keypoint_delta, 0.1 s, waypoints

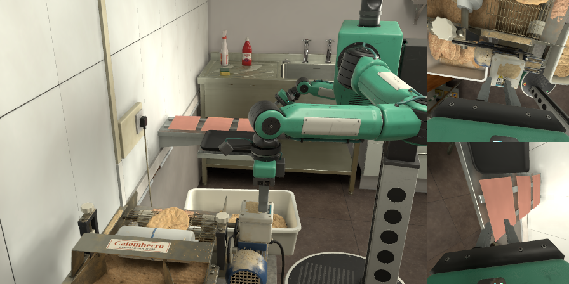R 286 719 2068, -70 70 11, -70 -71 10, 30. L 113 532 886, 0 100 0, 15 0 99, 30. Base. Camera 1680, 0 39 92, 100 1 0

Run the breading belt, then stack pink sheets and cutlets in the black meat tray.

R500500500500500500500500500 L500499499499501497500501506 B501500500
